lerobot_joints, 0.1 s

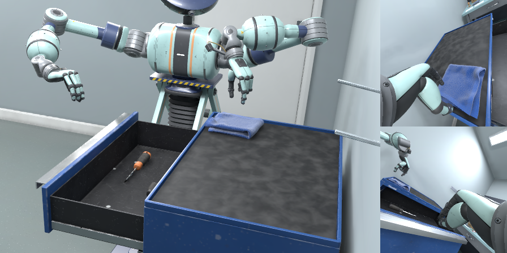R joints 127 61 -142 98 -151 -39 -114, 574 -217 227, 30 64 -71, 31 64 70, 0, tips 15 41 124, 22 51 126, 4 50 125, -12 51 122. L joints 149 61 -125 138 86 -98 112, 403 301 252, 1 1 -100, -70 -71 -1, 36, tips 15 -12 124, 15 -82 125, 6 -43 74, -10 -41 66. Torso joints 322. Camera 1979 574 779, -89 -25 -38, -29 96 6
{"right_j1.pos": 126.5, "right_j2.pos": 60.9, "right_j3.pos": -142.2, "right_j4.pos": 98.1, "right_j5.pos": -151.2, "right_j6.pos": -38.6, "right_j7.pos": -114.1, "right_grip.pos": 0, "right_thumb_x.pos": 14.9, "right_thumb_y.pos": 41.3, "right_thumb_z.pos": 124.3, "right_index_x.pos": 21.5, "right_index_y.pos": 51.3, "right_index_z.pos": 125.7, "right_middle_x.pos": 4.4, "right_middle_y.pos": 49.6, "right_middle_z.pos": 125.1, "right_ring_x.pos": -12.3, "right_ring_y.pos": 50.9, "right_ring_z.pos": 121.9, "left_j1.pos": 148.8, "left_j2.pos": 60.6, "left_j3.pos": -125.0, "left_j4.pos": 138.0, "left_j5.pos": 85.7, "left_j6.pos": -98.4, "left_j7.pos": 111.7, "left_grip.pos": 37, "left_thumb_x.pos": 15.1, "left_thumb_y.pos": -11.8, "left_thumb_z.pos": 124.3, "left_index_x.pos": 15.0, "left_index_y.pos": -82.0, "left_index_z.pos": 125.3, "left_middle_x.pos": 5.7, "left_middle_y.pos": -43.2, "left_middle_z.pos": 74.0, "left_ring_x.pos": -9.9, "left_ring_y.pos": -40.6, "left_ring_z.pos": 65.9, "t1.pos": 321.9}

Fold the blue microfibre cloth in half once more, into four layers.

{"right_j1.pos": 126.5, "right_j2.pos": 60.9, "right_j3.pos": -142.2, "right_j4.pos": 98.0, "right_j5.pos": -151.2, "right_j6.pos": -38.7, "right_j7.pos": -114.1, "right_grip.pos": 0, "right_thumb_x.pos": 15.0, "right_thumb_y.pos": 45.1, "right_thumb_z.pos": 123.1, "right_index_x.pos": 20.3, "right_index_y.pos": 48.2, "right_index_z.pos": 123.9, "right_middle_x.pos": 4.5, "right_middle_y.pos": 49.6, "right_middle_z.pos": 124.5, "right_ring_x.pos": -12.3, "right_ring_y.pos": 51.7, "right_ring_z.pos": 121.9, "left_j1.pos": 148.6, "left_j2.pos": 60.1, "left_j3.pos": -124.9, "left_j4.pos": 138.1, "left_j5.pos": 85.9, "left_j6.pos": -98.2, "left_j7.pos": 112.2, "left_grip.pos": 35, "left_thumb_x.pos": 15.1, "left_thumb_y.pos": -14.8, "left_thumb_z.pos": 124.3, "left_index_x.pos": 15.0, "left_index_y.pos": -80.0, "left_index_z.pos": 125.3, "left_middle_x.pos": 5.7, "left_middle_y.pos": -43.2, "left_middle_z.pos": 74.1, "left_ring_x.pos": -9.9, "left_ring_y.pos": -40.1, "left_ring_z.pos": 65.5, "t1.pos": 321.8}
